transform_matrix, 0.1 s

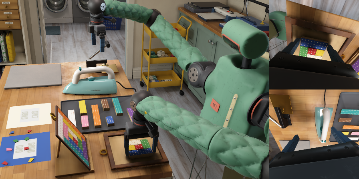R 527 -568 1135, 0 0 -100, 0 100 0, 110. L 603 60 933, 0 0 -100, 97 -25 0, 95. Camera 1068 863 1669, -42 -78 -46, -89 46 3
right matrix: -1.000 0.001 -0.002 0.527 0.001 1.000 0.002 -0.568 0.002 0.002 -1.000 1.135; gripper: 0.110
left matrix: 0.251 0.968 -0.005 0.603 0.968 -0.251 0.000 0.060 -0.001 -0.004 -1.000 0.933; gripper: 0.095

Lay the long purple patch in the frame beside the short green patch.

right matrix: -1.000 0.001 -0.002 0.528 0.001 1.000 0.003 -0.568 0.002 0.003 -1.000 1.135
left matrix: 0.251 0.968 0.003 0.602 0.968 -0.251 0.001 0.058 0.002 0.003 -1.000 0.945
